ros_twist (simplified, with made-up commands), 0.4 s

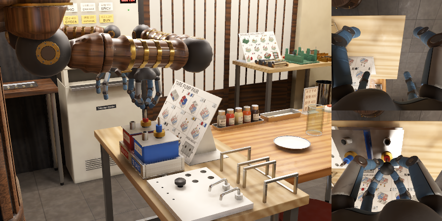R 520 232 214, 0 0 -100, 71 71 0, 33, tips 0 -25 178, 27 0 178, 0 27 179, -26 0 179. L 498 570 194, 1 -1 -100, -70 71 -1, 176, tips 0 98 179, 97 0 179, 0 -98 179, -98 0 179. Base. Camera -26 -1191 639, 39 87 -29, 91 -42 -2

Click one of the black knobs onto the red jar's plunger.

right_twist: {linear: {x: 0.001, y: 0.001, z: -0.013}, angular: {x: 0.00, y: 0.00, z: 0.00}}
right_gripper: {position: 0.018}
right_thumb: {thumb_x: 0.000, thumb_y: 0.000, thumb_z: 0.000}
right_index: {index_x: 0.000, index_y: 0.000, index_z: 0.000}
right_middle: {middle_x: 0.000, middle_y: 0.000, middle_z: 0.000}
right_ring: {ring_x: 0.000, ring_y: 0.000, ring_z: 0.000}
left_twist: {linear: {x: 0.000, y: 0.000, z: 0.000}, angular: {x: 0.00, y: 0.00, z: 0.00}}
left_gripper: {position: 0.176}
left_thumb: {thumb_x: 0.000, thumb_y: 0.000, thumb_z: 0.000}
left_index: {index_x: 0.000, index_y: 0.000, index_z: 0.000}
left_middle: {middle_x: 0.000, middle_y: 0.000, middle_z: 0.000}
left_ring: {ring_x: 0.000, ring_y: 0.000, ring_z: 0.000}
cmd_vel: {linear: {x: 0.000, y: 0.000}, angular: {z: 0.000}}
